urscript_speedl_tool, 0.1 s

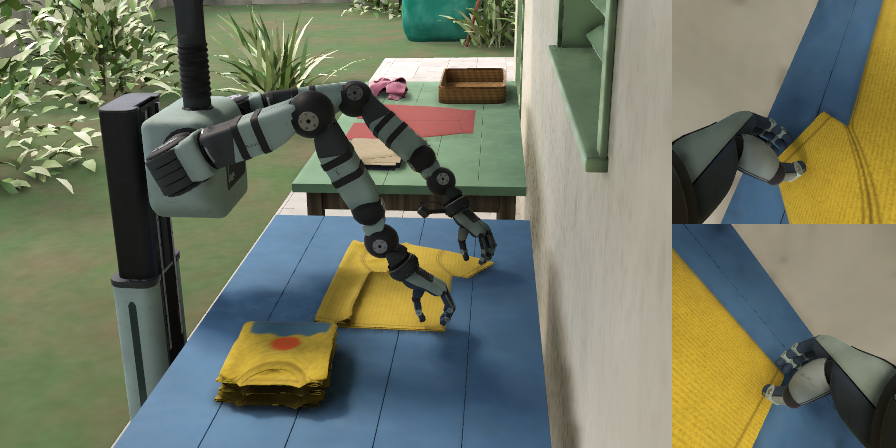R 171 816 1670, 3 100 0, 99 -3 -15, 29, tips 13 18 104, 18 60 105, 4 60 105, -11 61 102. L 302 813 1976, 3 100 -2, -77 4 63, 30, tips 13 -18 104, 18 -60 105, 3 -61 105, -11 -61 103. Base. Camera 1640, -1 34 94, 100 4 0

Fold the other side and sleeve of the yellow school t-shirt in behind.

speedl(in_tool([0.003, -0.003, 0.020, 0.00, 0.00, 0.00]), a=5) # right
rq_move(160) # right
set_thumb([0.000, 0.000, 0.000]) # right
set_index([0.000, 0.000, 0.000]) # right
set_middle([0.000, 0.000, 0.000]) # right
set_ring([0.000, 0.000, 0.000]) # right
speedl(in_tool([-0.003, 0.001, 0.024, 0.00, 0.00, 0.00]), a=5) # left
rq_move(159) # left
set_thumb([0.000, 0.000, 0.000]) # left
set_index([0.000, 0.000, 0.000]) # left
set_middle([0.000, 0.000, 0.000]) # left
set_ring([0.000, 0.000, 0.000]) # left
set_base([0.000, 0.000, 0.00])
